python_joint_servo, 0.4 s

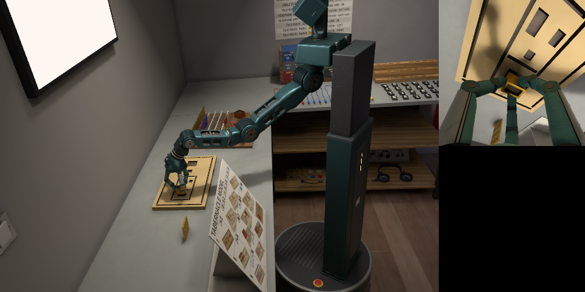R joints -57 53 50 -12 -65 -153, 433 523 60, -6 9 -99, -84 -54 0, 26, tips 0 -21 151, 18 11 152, -19 11 152. Torso joints 605. Base. Camera -633 1379 992, 60 -64 -48, -77 -63 -11
arm.servo_j([-0.987, 0.927, 0.879, -0.204, -1.132, -2.670])
arm.gripper.move(0.026)
arm.move_thumb(0.000, -0.021, 0.151)
arm.move_index(0.018, 0.011, 0.152)
arm.move_middle(-0.019, 0.011, 0.152)
torso.move(0.605)
base.move(0.000, 0.000, 0.000)

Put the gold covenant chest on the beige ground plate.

arm.servo_j([-0.982, 0.923, 0.876, -0.194, -1.120, -2.671])
arm.gripper.move(0.012)
arm.move_thumb(0.000, -0.011, 0.147)
arm.move_index(0.001, 0.002, 0.143)
arm.move_middle(-0.003, 0.004, 0.145)
